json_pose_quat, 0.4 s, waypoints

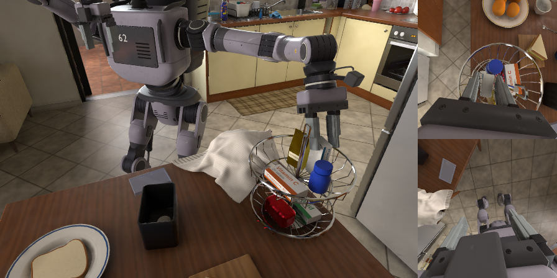R 338 45 377, 0 0 -100, 0 -100 0, 94. L 428 741 235, 40 27 -88, 56 -83 0, 36. Camera 967 703 568, -76 -35 -55, -41 91 -2
{"right": {"position": [0.338, 0.045, 0.377], "rotation": [0.000, -1.000, 0.000, 0.000], "gripper": 0.094}, "left": {"position": [0.428, 0.741, 0.235], "rotation": [0.071, -0.927, -0.285, -0.235], "gripper": 0.036}}

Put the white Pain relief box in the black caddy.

{"left": {"rotation": [0.071, -0.926, -0.286, -0.235], "gripper": 0.019}}
